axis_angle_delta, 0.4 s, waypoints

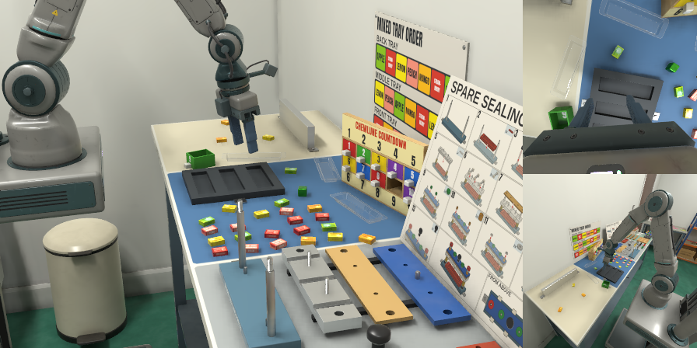R 482 -55 82, 15 4 -99, 27 -96 1, 60. Base. Camera 205 -1472 558, 20 91 -36, 97 -22 -3

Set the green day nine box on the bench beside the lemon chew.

position: -8.1 10.6 -1.4; rotation: -0.25 0.97 0.05 8.2; gripper: 6.0
base: 0.0 0.0 0.0
